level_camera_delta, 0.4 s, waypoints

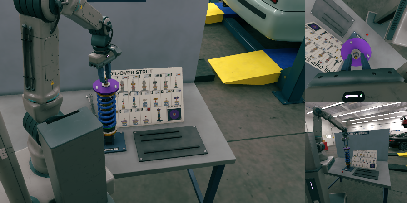R -154 664 992, 6 100 -4, -57 0 -82, 27. Base. Camera 1053, 4 62 79, 100 -6 0

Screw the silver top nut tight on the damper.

R502500500504478508473 B500500500
